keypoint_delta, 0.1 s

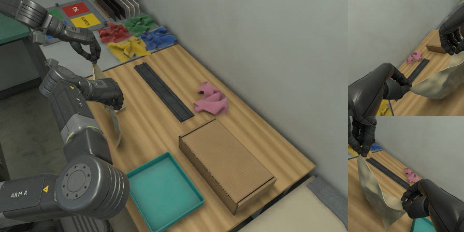R -206 615 588, -1 99 17, 77 -10 63, 0, tips 15 47 121, 22 57 125, 4 55 124, -13 52 122, -28 54 109. L -283 575 755, 18 98 3, -96 18 -20, 0, tips 13 -48 123, 22 -51 126, 5 -53 127, -13 -47 122, -27 -49 109. Base. Camera 841, 0 76 65, 100 0 0

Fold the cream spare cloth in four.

R503476491497498508496497510t504521489i498484493m500493497r500500500 L486481489497500501496500503t506474485i497521490m500512493l500500500 B500500500
